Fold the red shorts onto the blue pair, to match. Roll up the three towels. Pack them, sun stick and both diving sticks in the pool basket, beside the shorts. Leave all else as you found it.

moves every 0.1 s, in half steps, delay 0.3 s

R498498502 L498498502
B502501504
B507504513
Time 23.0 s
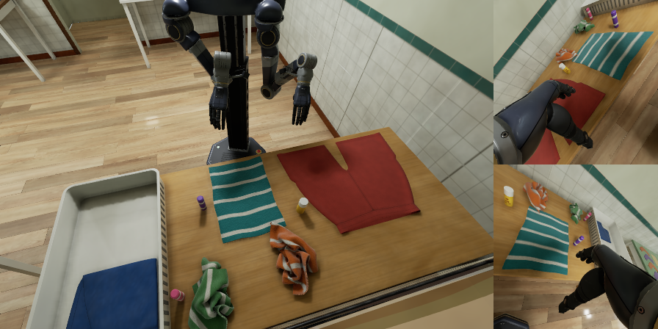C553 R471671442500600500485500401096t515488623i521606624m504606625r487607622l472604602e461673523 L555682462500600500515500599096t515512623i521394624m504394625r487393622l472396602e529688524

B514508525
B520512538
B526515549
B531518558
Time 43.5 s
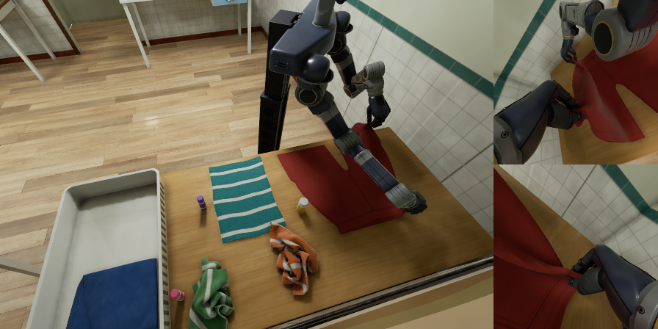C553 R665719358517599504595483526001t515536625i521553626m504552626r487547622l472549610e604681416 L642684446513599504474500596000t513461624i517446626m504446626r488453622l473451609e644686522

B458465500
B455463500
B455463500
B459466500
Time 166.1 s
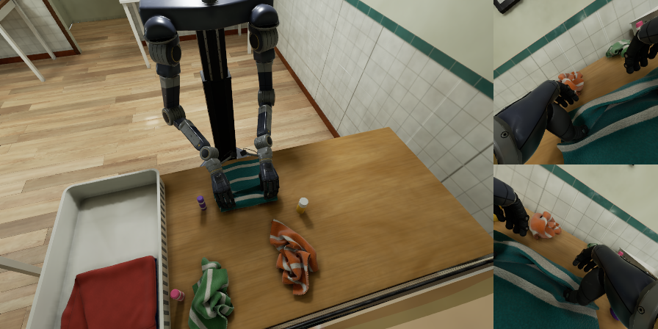C553 R479726367529588462523455414055t515510624i521580625m504580625r487580622l472583609e402686465 L516726377495588452476545586055t515490624i521420625m504420625r487419621l472417609e523687501

R502498498513498503500 L500498500513500503500
R502500500513498505500t500501500 L500498500513500503500t500497501
R498500502513500505500t500501500 L500498500513500503500t500497500
R499500504513500503500 L498500502513500503500
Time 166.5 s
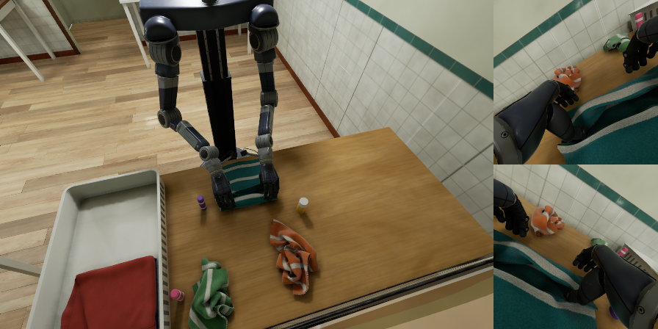C553 R479726367527592471524464410053t515512624i521580625m504580625r487580622l472583609e400683457 L516726377493592462475536590055t515490624i521420625m504420626r487419621l472417609e527686498

hold
hold
hold
R499470504509502502500 L501472506509500502500
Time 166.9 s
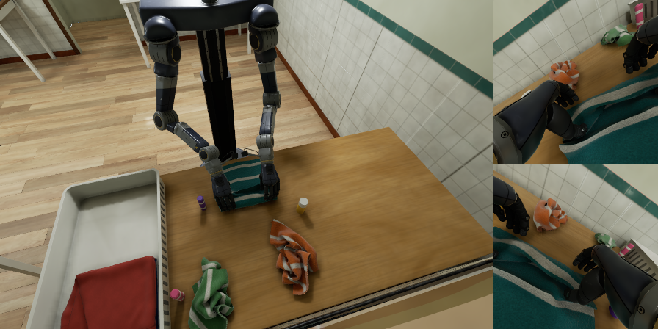C553 R479727367524595480526474407052t515513624i521580625m504580625r487580622l472583609e398681452 L516726377490595471474526593051t515486625i521420625m504420626r487419621l472417609e529685495

R497444507517502504500 L500448510518502506500
R497438513518500506500 L499440515518502506500
R494442520516498507500 L498442519517500504500
R489442525515500505500e487482470 L498442527515500503500
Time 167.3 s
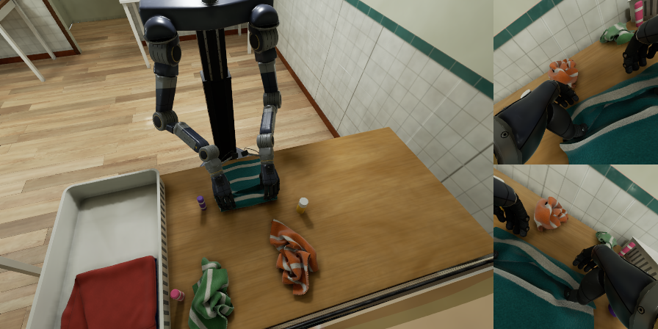C553 R478723368523596484525479406052t515513624i521580625m504580625r487580622l472583609e397679449 L516722378489596475474521594051t515486625i521420625m504420626r487419621l472417609e531684492

R486444530515500503500 L497444533515500503500
R483446536515500503500 L496446540515500505500
R481452537513500505500 L496450540513500505500
R487472523509500504500 L500472527509500502500
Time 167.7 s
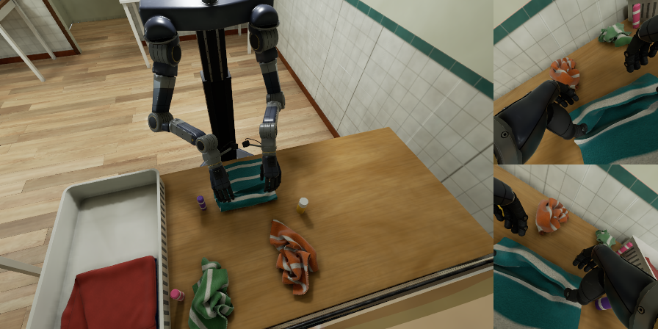C553 R476710373519598496526491404052t515513624i521580625m504580625r487580622l472583609e395676443 L515710384485598487474509596051t515486625i521420625m504420626r487419621l472417609e534683489

R495490507
hold
L500498500
R502504498r500499500l500498500 L500502498t500499500r500502500l500502500
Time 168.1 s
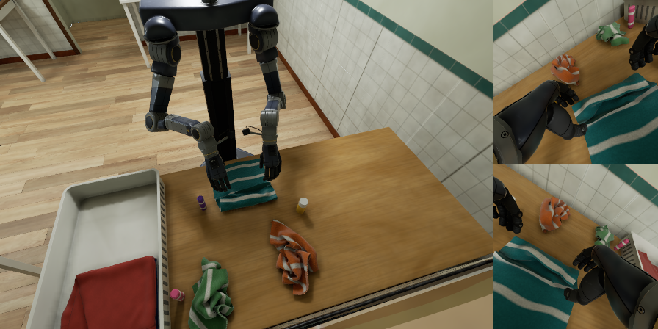C553 R473702379516599504526500403052t515513624i521580625m504580625r487580622l472583609e394675442 L515702390483598495473500596051t515486625i521420625m504420626r487419621l472417609e535683488

R508520482504500499500t500505500i500497500m500498500 L502518479504500501500t500495500i500503500m500502500
R514538462506500501500t500502500i500498500 L506538460506500501500t500499500i500501500m500501500
R517546455507500503500t500504500i500498500r500499500 L508546451507500503500t500496500i500503500m500502500
R517544457507500503500t500499500i500501500e519478463 L507544456507500503500t500501500i500501500m500500499
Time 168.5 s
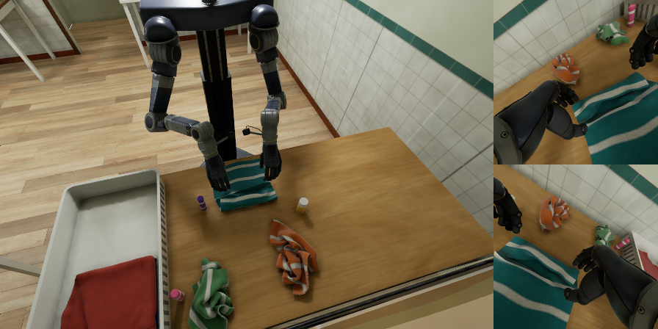C553 R474703378516599505526501404052t515513624i521580625m504580625r487580622l472582609e394674440 L515703389483598496474499596051t515486625i521420625m504420626r487420621l472418609e536682486

R515540464506500501500 L506540462506500501500i500500499m500500499
R512538471506500501500 L503538469506500501500i500499500m500499500
R509536477506500501500 L503534475507500503500
R508532482506500501500 L502532479505500503500
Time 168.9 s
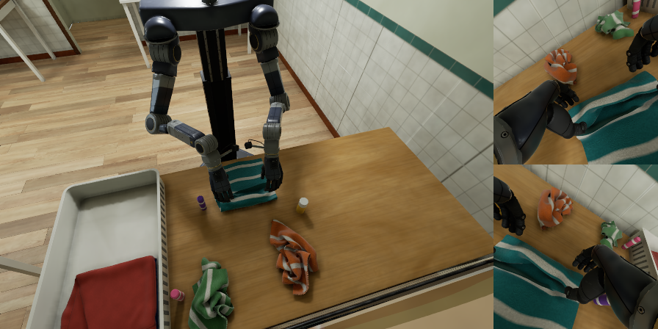C553 R478713368514598511526507404047t515516624i521578625m504579625r487579622l472581609e399670433 L516713379481598502474493596046t515483625i521422625m504422625r487421622l472419609e538678477

R506532489506500501500 L503532487504500501500e506486478
R503530493504500501500i500499500 L501530494504500501500
R500526498 L502526498
R498524502 L500526502
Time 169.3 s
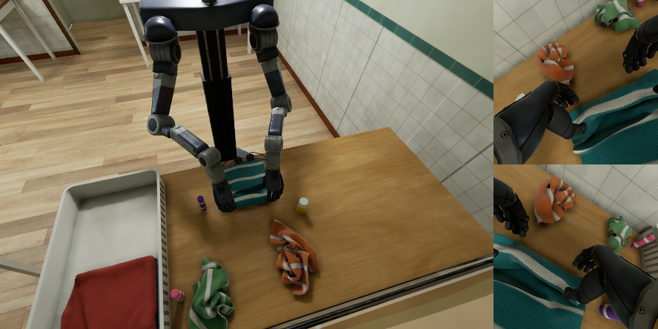C553 R480721363514598517527513404048t515515624i521579625m504579625r487579622l472581609e404668429 L517721373480598507474487596048t515484625i521421625m504421625r487421622l472419609e539674471

R499524504 L499524504500500500500
R500520502 L499520504
R500512500 L498510502
L500502502
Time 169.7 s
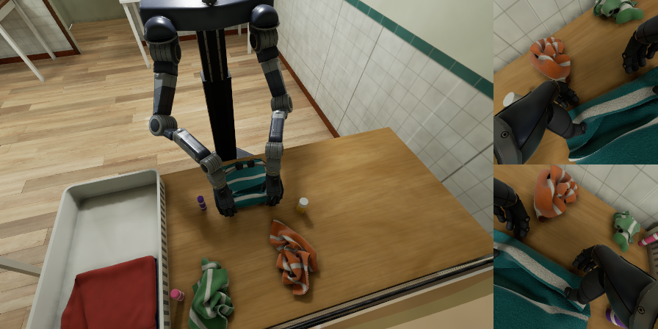C553 R480728363513597519527514405048t515515624i521578625m504579625r487579622l472581609e405669429 L517727373479597509474486596048t515484625i521421625m504421625r487421622l472419609e538674471

R498498502
hold
hold
R500500502 L498500502
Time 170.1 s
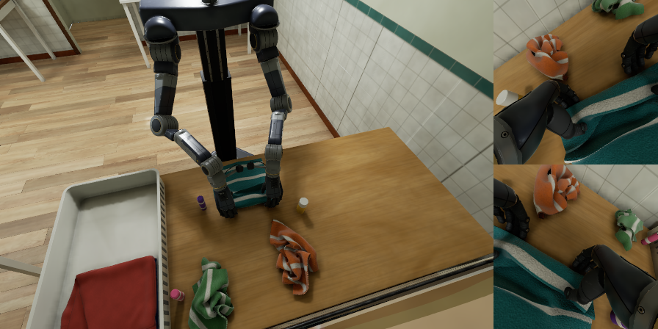C553 R480730362514597518527514405048t515515624i521578625m504578625r487579622l472581609e406669430 L517730373479597509474485596048t515484625i521421625m504421625r487421622l472419609e538674471

R500502502 L498502502
R501504504 L498502502
L498502502
R499504504 Lm500501500
R499506504
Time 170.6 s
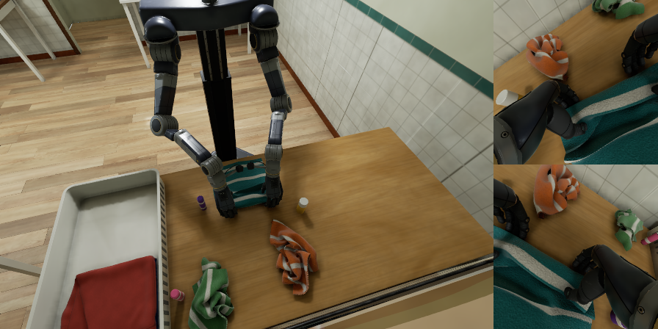C553 R480730362514597518527514405048t515515624i521578625m504578625r487579622l472581609e406669430 L517730373479597509474486596048t515484625i521421625m504421625r487421622l472419609e538674471

hold
Rm500502501
hold
Rt500501501
Rt500504501i500496500m500497501r500496500l500496500 L500502502t500496500i500504500m500504501r500504500l500503500
R500504502t500505500i500495500m500496501r500495500l500495500 L500502500t500495500i500505500m500505500r500505500l500504500
R502506500t500506499i500495500m500496500r500495500l500495500 L502502498t500495500i500505500r500505500l500504500
R502506500t500506499i500495500m500495500r500495500l500495500 L501502496t500495500i500505500m500505500r500505500l500504500
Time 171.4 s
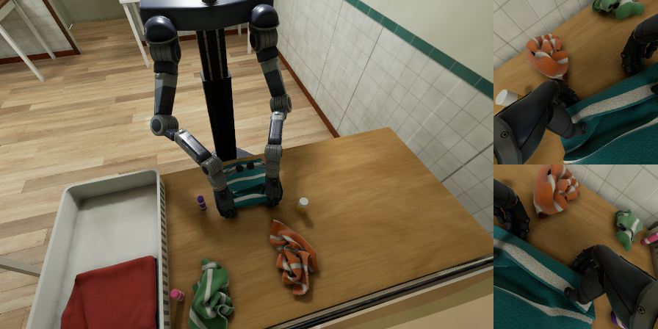C553 R480730362514598517527513405048t515515625i521578625m504578625r487579622l472581609e406669430 L517730373480597509474486596048t515484625i521422625m504422625r487421622l472419609e538674471

R500504500i500495500m500495500r500495500l500495500 L501502496t500496500i500505500r500505500l500504500
R500504498t500504500i500495500r500495500l500495500 L501502496t500495500i500505500m500504501r500505500l500504500
R502504498i500495500m500496500r500495500l500495500 L502502498t500495500i500505500m500504501r500505500l500504500
R502504498t500504500i500495500m500496501r500495500l500495500 L502502498t500494500i500505500m500504501r500505500l501505500
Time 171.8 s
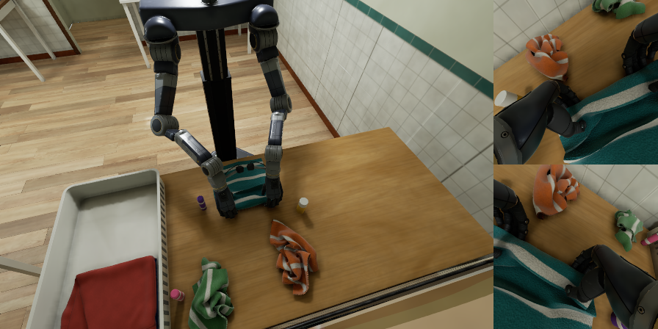C553 R481730361514597518527514405036t515521624i521571625m504572625r487572622l472574609e407668429 L517730372480597509474486596035t515479625i521428625m504428625r487428622l472425609e538674470

R501504496t500505500i500495500r500495500l501495500 L501504496t500494500i500506500m500505500r500505500l501505500
R501504496i500494500m500496501r500495500l501494500 L501504496t500494500i500506500m500505500r500505500l500505500
R502506498t500506500i500494500m500496501r500495500l500494500 L499504496t500494499i500506500m500505500r500505500l500505500
R502506498t500502500i500493500m500496501r500495500l500495500 L499504496t500492499i500506499m500504500r500505500l500506500
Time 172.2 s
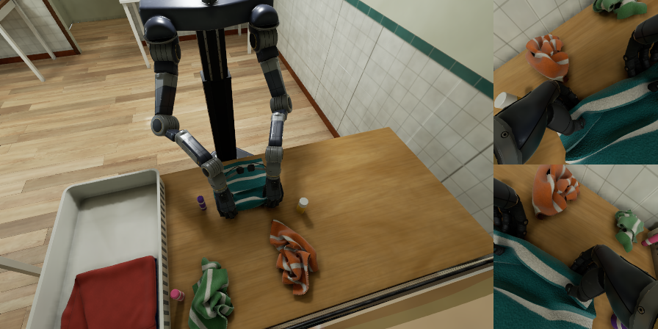C553 R481731360513597518527514405028t515523624i521565626m504566625r487565622l472567609e408668428 L518731370480597509474486596024t515473625i521435626m504434625r487434622l472430609e538673468

R500506498i500493499m500495500r500495500l500495500 L501502496i500506499m500504500r500505500l500506500
R499506496i500492499m500495500r500495500l500494500 L501504496t500498500i500506500m500504501r500505500l500506500
R501506496i500492499m500495500r500495500l500494500 L501504496t500498499m500504500r500505500l500506500
R501504496m500495500r500495500l500494500 L501504496i500506500m500504500r500505500l500506500
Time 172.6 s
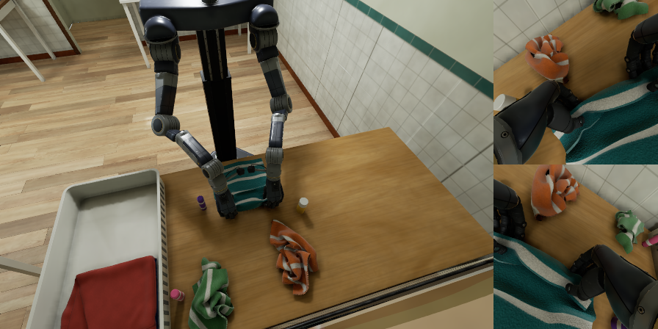C553 R481731359514597518527514405023t515522625i521559626m504561625r487559622l472560609e409667427 L518731369479597509474486596015t515470625i521441625m504440625r487441622l472437610e537672467

R501506496i500493499m500495500r500495500l500494500 L501504496i500507499m500505500r500506500l500506500
Ri500494499m500495500r500495500 L502502498i500507498r500506500l500506500
R500504500i500495499m500495500r500495500 Lm500505500r500506500l500505499
Rm500495500 Lm500505500
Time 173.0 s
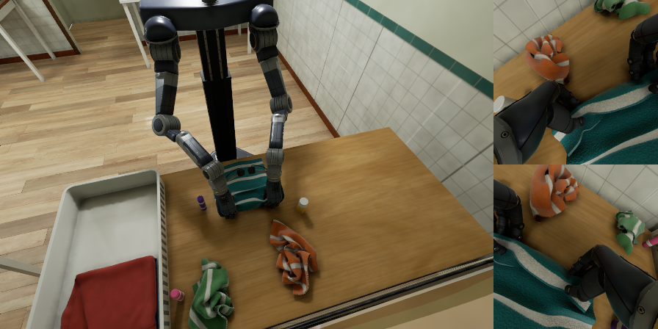C553 R482731358514597518527514405019t515519625i521552626m504554625r487553622l472553610e410666426 L518731368479597509474485596012t515473625i521447626m504444625r487447622l472445610e537671466

Rt500517497i499496498m500499499 Lm500506500
Rt501529493i498491496m500496497 Lt500493499i499500500m500501499
Rt503538488i498487494m500494496 Lt501482496i499506498m500503498
Rt503537486i498486493m500493496 Lt503470490i498512495m500506496
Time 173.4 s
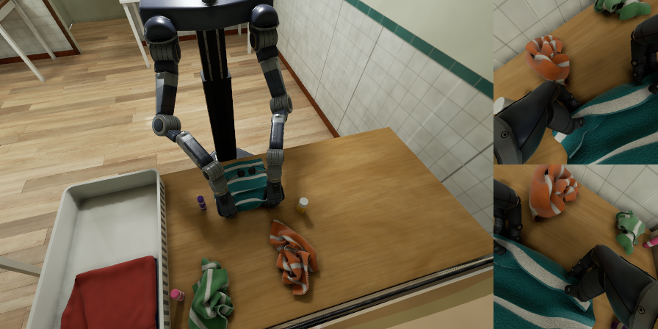C553 R482731357514597519527514405013t516520625i521547624m504548625r487547622l472549609e410666426 L519731367479597509474486596008t515473625i521450625m504449626r487453622l472451609e537671465

R496504501t503535486m501493497 Lt504464485i498517492m501509495
Rt503535486 Li499518492
Rm501493497 Lm501509495
R498500500496502501500t503535486m500492496 L500498500496500499500m500510495
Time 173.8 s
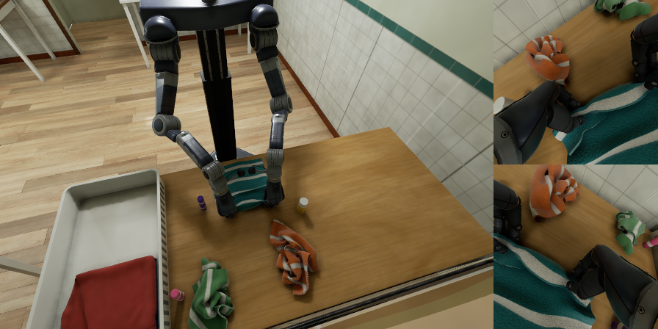C553 R482731357514597518527514405002t516529624i521545624m503547624r487547622l472549609e410666426 L518731368479597509474486596003t514467625i519450625m504449626r487453622l472451609e537671465

R498492498487502499500t503535486 L502490500489498496500t504467486
R496486499483500496500 L502484500483498496500
R496482499481500496500 L502478498480500494500t504466485i498518491m499510495
R498480498481500496500t503535486 L502478498482500494500
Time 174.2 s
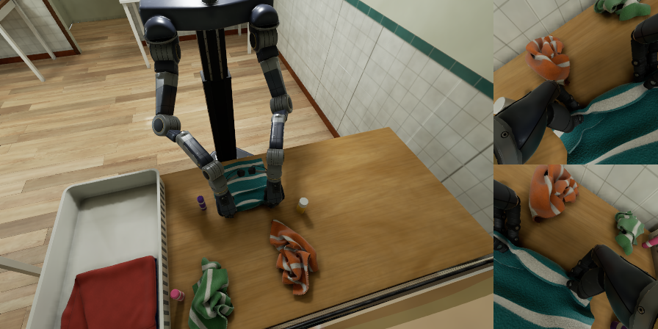C553 R482730357514598516526512404001t516530624i522546624m503546624r487547622l472549609e409667427 L518730367480598507474488596002t515467624i521451625m506450626r487453622l472451609e537672467

R500480498483500496500 L502480498482500494500
R502482498483500496500 L501480496483500496500
R503480495483500496500 L501480496483500496500i497519491m501511494
R502484498487500497500 L502484498487500497500
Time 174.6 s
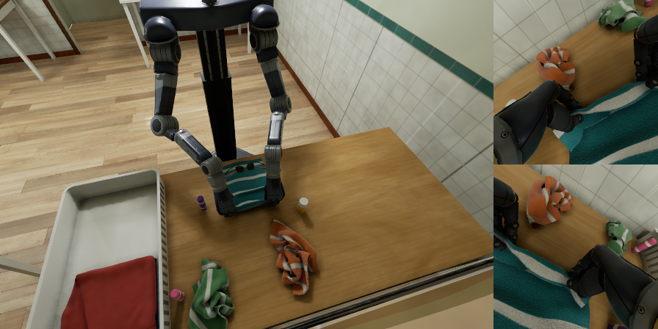C553 R481726356517599502526498404000t517531625i522547625m503546624r487547622l472549609e405670432 L519726366484599493473502596001t515466624i522450625m504449626r487453622l472451609e537676473

R500492500493500497500 L500492502494500499500
hold
hold
R497496513489500498500 L497498513489500496500
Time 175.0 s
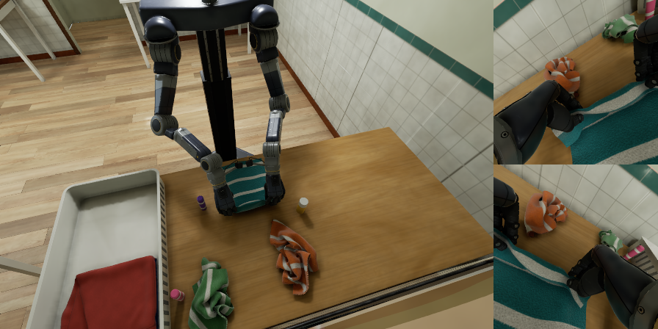C553 R482723354520598492526487404000t517532625i522547625m502546625r487547622l472549609e404672434 L520723364487598483473513595001t515466624i521450626m504450626r487453622l472451609e537678476

R493494526478500494500 L493496526478500493500
R491494535476500493500 L491496533476500493500
R493494534476500493500 L491496533476500493500
R492498530478500493500e498528564 L492500530476500495500
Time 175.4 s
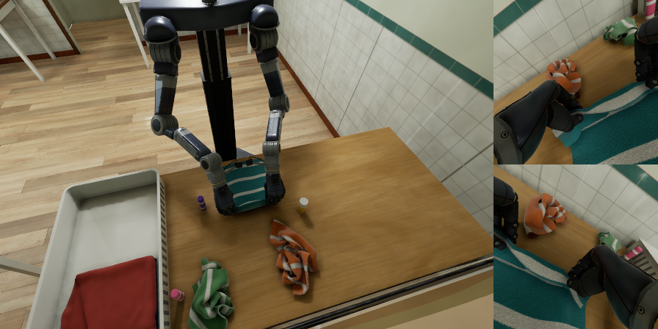C553 R482723355521597486526481405000t517532625i522548625m502546625r487547622l472549609e402676440 L519723366489597477474519595001t515466624i521450626m504450626r487453622l472451609e534681482

R492502528478500494500e501526563 L492502528478502494500
R494506528480500494500e511524567 L492504528480500494500
R494506528480500494500 L492506528481500496500
R492506528480500494500 L492506528481500496500
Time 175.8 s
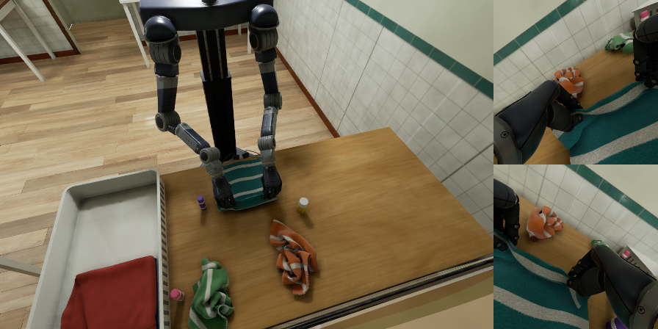C553 R480722362526591469524463410000t517532625i522548625m502547625r487547622l472549609e401683456 L518722372493591460475537589001t515465624i521449626m504449626r487453622l472451609e527686495

R492508528481500496500 L494508528480500494500
R493506522485500495500 L494508522485500495500
R496506517489500496500 L496508517489500496500
R494506511489502498500 L499506513489498496500
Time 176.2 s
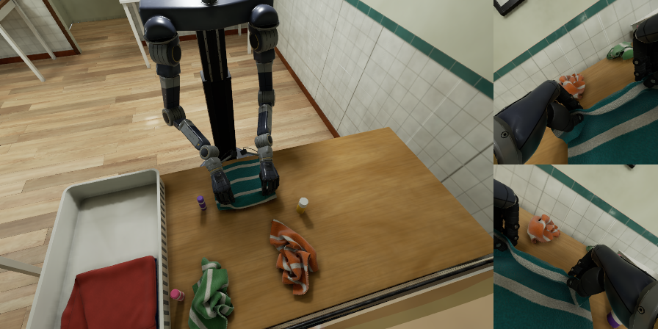C553 R479723367530585456523449417000t517533625i522548625m502547625r487547622l472549609e406687472 L516723377497585447477551583001t515465624i521449626m504449626r487453622l472451609e519688505

R496506511489500498500 L497506513489500498500
R495506513489500498500 L497506513491500498500
R495508513489500498500 L499506513491500498500t504468486
R496508511491500498500 L497508513489500496500
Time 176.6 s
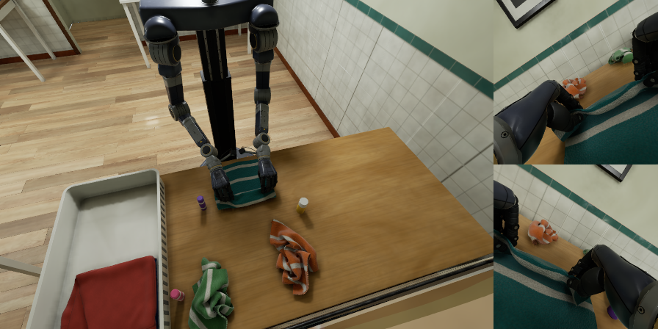C553 R478724370532580448521441422000t517533625i522548625m502547625r487547622l472549609e409688479 L515725380499579439479559578001t515465624i521449626m504449626r487453622l472451609e516688509

R497508513491500498500 L497508513489500496500
R498504511491500498500 L496504509491500498500
R499502506
R501500504
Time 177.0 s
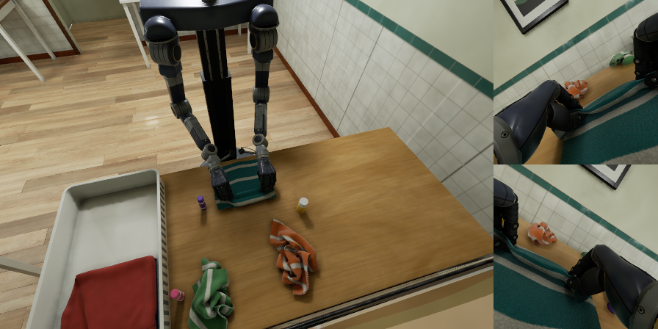C553 R477726372533575443520436426000t517533625i522548625m502547625r487547622l472549609e410688483 L515727383501575434480565573001t515465624i521449626m504449626r487453622l472451609e515688512

hold
hold
hold
hold
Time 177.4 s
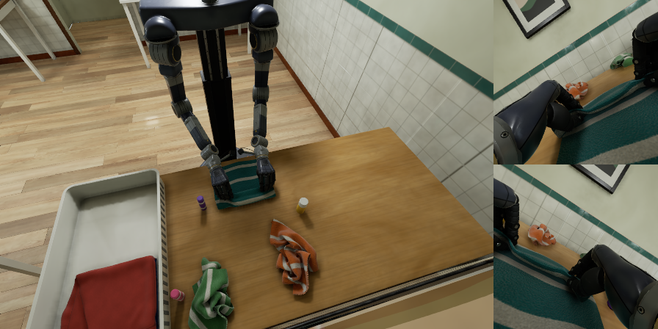C553 R477727373534573441520433428000t517533625i522548625m502547625r487547622l472549609e411688483 L514727383501573432480567572001t515465624i521449626m504449626r487453622l472451609e515688512

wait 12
Le510500498
Le522500497
Le536500496
L503502505500500500500e551498497
Le563496497
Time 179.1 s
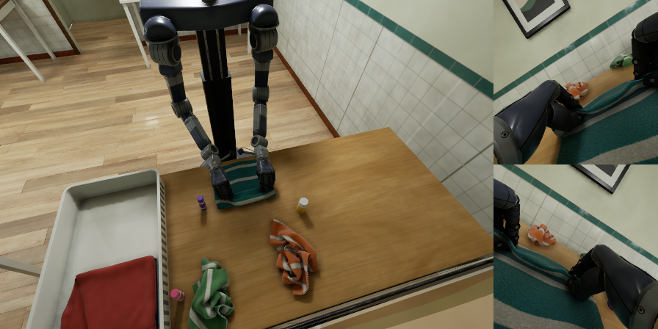C553 R477727373534573441520433428000t517533625i522548625m502547625r487547622l472549609e411688483 L514727383501573432480567572001t515465624i521449626m504449626r487453622l472451609e515688512

Lt504469486r500500499e565494498
R498500502504500501500t501523491i498493497m502499498r499507501l498506501 L502514518511500502500t503479492i499511495m501503497r500493501l498494502e531496503
R499498504511500502500t499501498i500512501m500516501r499519502l498520502 L498502509513502503500t501502499i500490501m500489500r499482501l497482503e479502509
R496496501513500501500t498482500i500526501m501528501r499528502l500527500 L496494501511502504500t500521501i500476500m500474499r498468501l500470501e456504505
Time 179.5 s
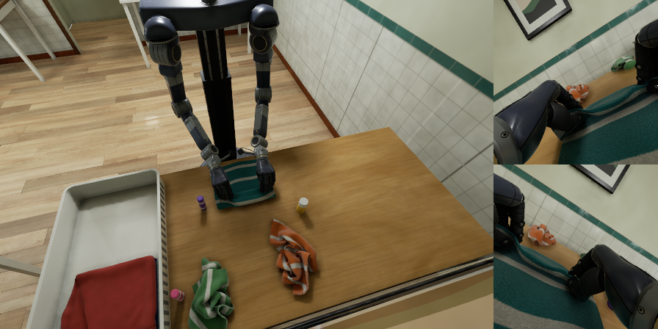C553 R477727373534573441520433428000t517533625i522548625m502547625r487547622l472549609e411688483 L514726382501572431480568571001t515465624i521449626m504449626r487453622l472451609e524687511

R496496501511500502500t498477501i499528499m501528501r500522500l502525498 L498494502511500504500t500525501i499474499m500476500r500479499l502476499e458504503
R498494500509500502500t499481501m502517499r502511498 L498492502509500502500t500520500m500486499r502490498l503486498e476502501
R500494500509500502500t500493500m501507499r501507498 L502492502509500502500t500507499m500493499r502494499l502494498e513500495
R502496500511500504500t500497499i500502500r501505499 L498496502511500504500l501497499e545498490
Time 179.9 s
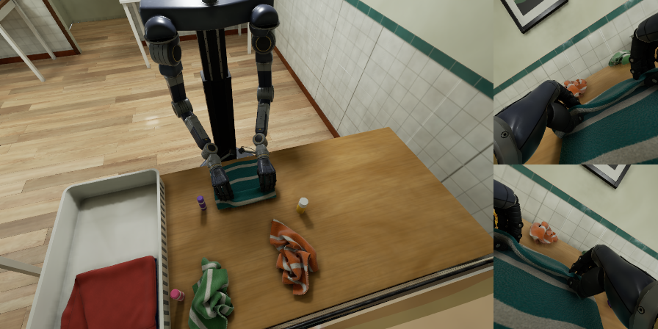C553 R477727373533578447521439424027t515525624i522566626m503568626r486570624l471572611e411688483 L515727384499578437479561576028t515475625i521433627m504431626r485428624l470427611e518688512

R502496500513500503500 L500496500513500503500r500496500e564494482
R502496500513500503500t500499500 L498496500513502503500
R500496500513500505500t500501500 L498498500513502503500t500499500
R500496500513498505500 L500498500513500503500
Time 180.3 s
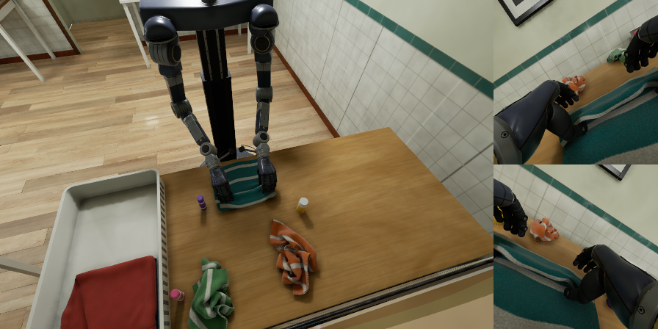C553 R477726373531583453522446419052t515513624i521580625m504580625r487580622l472582609e410688481 L515726384497583444477554581052t515487624i521420625m504420625r488420622l473418609e525687510

R500498500513498503500t500501500 L498496500513500503500
R500498500513500503500 L500496500513500503500
R500496500513500503500 L500496498513500503500
R500498500513500503500 L500498498513500503500
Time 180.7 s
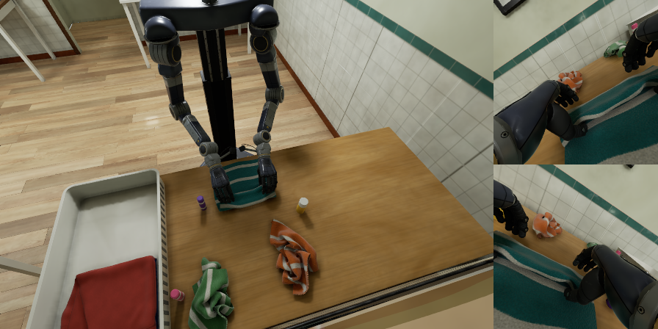C553 R477726373529588462524455414051t515514624i521580625m504580625r488581622l472582609e408688477 L514726384495588452476545586052t515486624i521420625m504420625r488419622l473418609e537684504

R500500498513500503500 L500498500513500503500
R500498500513500503500 L500498500513500503500
R498500502513500503500 L500500502513500503500
R499500504511500504500 L499500504513500503500
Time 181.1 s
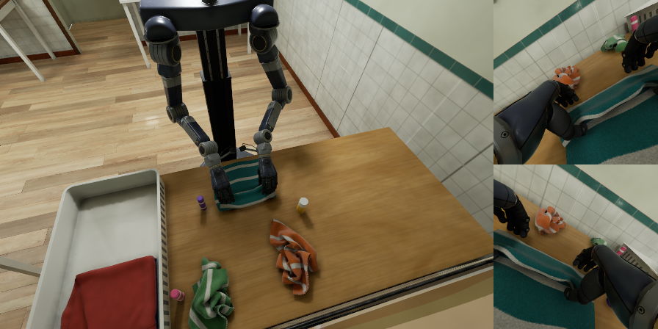C553 R477726373526592471525465410051t515514624i521580625m504580625r488581622l472582609e406687471 L514726383492592462475536590051t515486624i521420625m504420625r488419622l473418609e545681498

R498500502507500503500
hold
hold
R498496502502500500500t500501500i500499500m500499500r500499500l501498500 L500496502502500502500t500499500i500501500m500501500r500501500l500501500
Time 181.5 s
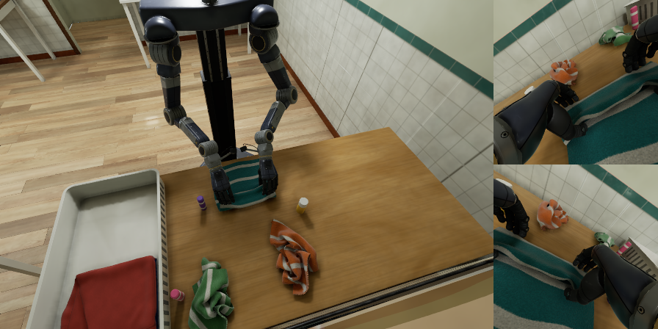C553 R477726374524595480526474407051t515514624i521580625m504580625r488581622l472582609e405686467 L514726384490595471475526593051t515486624i521420625m504420625r488419622l473418609e549679494

R498484500511500504500t500503500r500496500l501496500 L500486500511500504500t500497500r500506500l500506500
R499472496522500506500t501511499i500494499m500497499l500497500 L501476496522500506500t500489499i500506500m500503500
R505480485528500506500t500502500i500498500m500499500 L502482483528500508500t500498500i500501500m500501500
R508496470528500508500t500510499i500494500m500496500 L506494472530500508500t500490499i500506499m500503499r500503500l500503500
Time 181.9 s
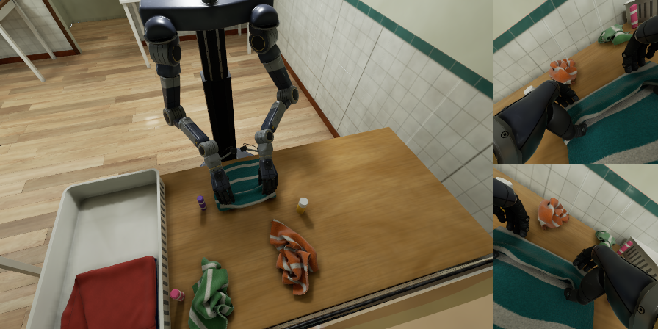C553 R477726374523596482526476406050t515514624i521580625m504580625r488580622l472581609e404686464 L514725384489596473474524594051t515486624i521421625m504420625r488420622l473418609e551677492

R510502461528500508500t499497501i500500501m500498501 L510500461528500506500t500503501i500501500m500502500r500499500l500498500
R510502459528500508500m500499500 L511502459526500507500
R508502470524500507500i500502500 L508502470524500507500i500498501
R504504483519500504500 L504504483520500506500i500499500
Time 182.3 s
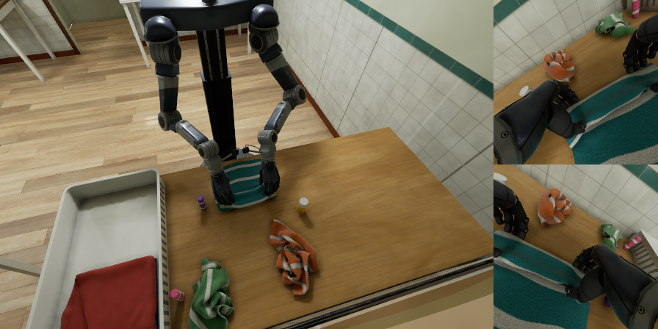C553 R478723370518598502527497404038t515523624i521574625m504576625r488577622l472579609e404679445 L515723380484598493473502596038t515477624i521426625m504423625r488426622l472424609e556667476

R501510496511500502500 L501510494511500504500e494482473
R500516500 L500516502
R500522502 L499522504
R498524502 L498526502
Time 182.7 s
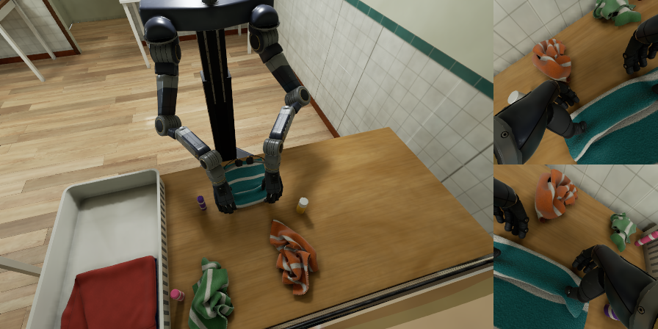C553 R480724364513597519526515405043t514518625i521576625m504576625r488577622l472579609e408673434 L517724374479597510474485595043t515482625i521424625m504424625r488424622l472421609e554661465

R498516502 L500516500
Rt501500500 L500504502
hold
hold
